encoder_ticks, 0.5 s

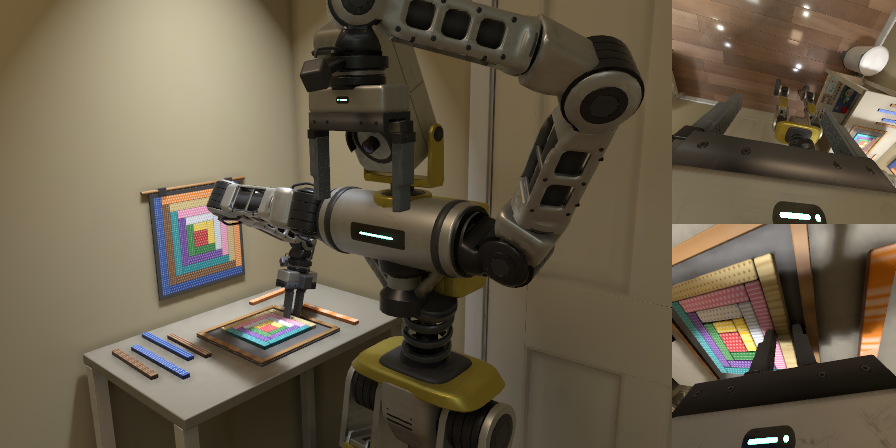R joints 108 88 103 94 -89 -74 -92, -151 -532 27, 26 0 -97, -97 -1 -26, 25. L joints 159 31 -124 86 -36 105 -137, 359 184 510, 0 0 -100, 0 -100 0, 110. Torso joints 471. Base. Camera 851 624 628, -70 -68 -22, -69 72 -3
3280,3050,3217,3112,1033,1207,1000,25,3863,2406,634,3022,1640,3248,495,110,471,0,0,2048

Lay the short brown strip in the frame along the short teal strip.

3269,2953,3200,3181,1046,1196,1026,28,3862,2405,634,3021,1640,3248,494,110,471,0,0,2048
